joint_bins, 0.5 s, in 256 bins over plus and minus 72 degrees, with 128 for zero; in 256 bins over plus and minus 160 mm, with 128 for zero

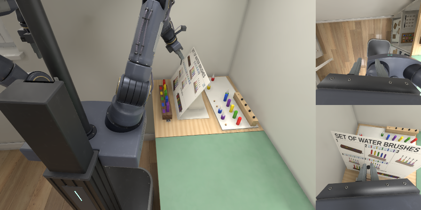R joints -6 27 -17 98 -56 47 92, 515 -395 289, 22 -48 -85, -91 -42 0, 10. L joints -17 -21 1 121 -18 87 20, 236 235 422, 0 0 -100, 0 -100 0, 40. Torso joints 588. Base. Camera -495 -352 806, 74 8 -67, 9 -100 -2

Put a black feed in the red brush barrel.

110 158 123 130 113 122 173 0 128 128 128 128 128 128 128 94 128 128 128 128
